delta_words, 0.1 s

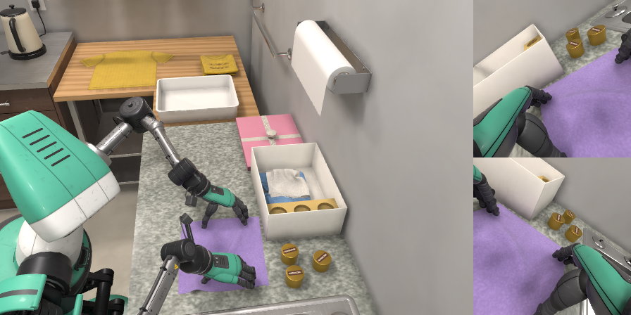R -19 877 558, 2 99 13, 99 -4 14, 96, tips 16 -15 122, 21 106 124, 4 108 125, -13 106 122, -28 104 102. L -30 877 744, 5 99 -12, -99 4 -13, 96, tips 15 16 121, 21 -106 124, 5 -107 126, -13 -107 122, -28 -104 102. Base. Camera 890, 0 64 77, 100 0 0

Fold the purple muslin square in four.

R left 1 down 3 near 1 tipaway 0t500500500i500500500m500498500r500500500l500500500 L left 2 down 2 near 1 tipaway 0t500498502i500500500m500497500r500500500l500500500 B500500500
